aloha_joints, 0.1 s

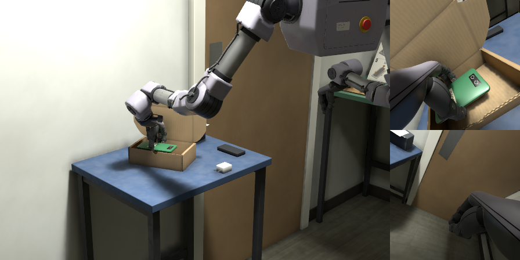R joints -30 4 130 0 -62 0, 313 -291 139, 2 -6 -100, 100 4 1, 0, tips 14 39 124, 21 48 125, 5 49 125, -11 51 122, -29 52 109. L joints 6 31 79 65 -68 -64, 459 402 61, 2 -2 -100, -63 78 -3, 63, tips 15 -9 124, 24 -86 125, 5 -86 125, -14 -86 122, -35 -81 109. Torso joints 645. Base. Camera -1322 1207 796, 83 -45 -33, -48 -88 0
[0.113, 0.542, 1.386, 1.135, -1.179, -1.119, 0.65, 0.015, -0.009, 0.124, 0.024, -0.086, 0.125, 0.005, -0.086, 0.125, -0.014, -0.086, 0.122, -0.035, -0.081, 0.109, -0.524, 0.071, 2.270, 0.001, -1.085, -0.002, 0.00, 0.014, 0.039, 0.124, 0.021, 0.048, 0.125, 0.005, 0.049, 0.125, -0.011, 0.051, 0.122, -0.029, 0.052, 0.109, 0.645, 0.000, 0.000, 0.000]

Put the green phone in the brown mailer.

[0.148, 0.503, 1.273, 1.124, -1.149, -1.203, 0.50, 0.016, -0.030, 0.122, 0.023, -0.075, 0.126, 0.005, -0.079, 0.124, -0.014, -0.083, 0.122, -0.035, -0.081, 0.109, -0.523, 0.071, 2.270, 0.003, -1.085, -0.001, 0.00, 0.014, 0.042, 0.122, 0.021, 0.051, 0.125, 0.005, 0.049, 0.125, -0.012, 0.050, 0.122, -0.029, 0.053, 0.109, 0.645, 0.000, 0.000, 0.000]
